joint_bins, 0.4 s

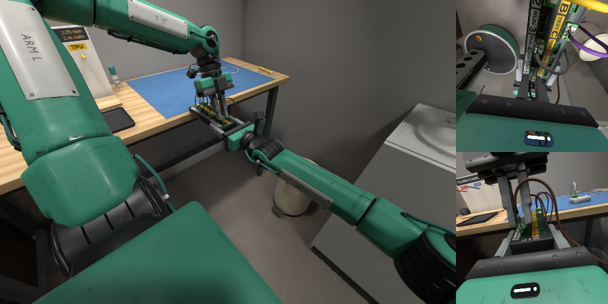R joints 77 -22 -93 68 -108 -4 6, 440 498 865, -2 100 2, 100 2 0, 70. L joints 3 130 -17 108 -30 69 -95, 429 483 907, 1 -36 -93, 100 1 0, 14. Torso joints 412. Camera 108 68 1210, 48 57 -66, 77 -64 0

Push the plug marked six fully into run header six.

128 128 128 128 128 128 128 139 126 126 127 129 126 125 128 0 128
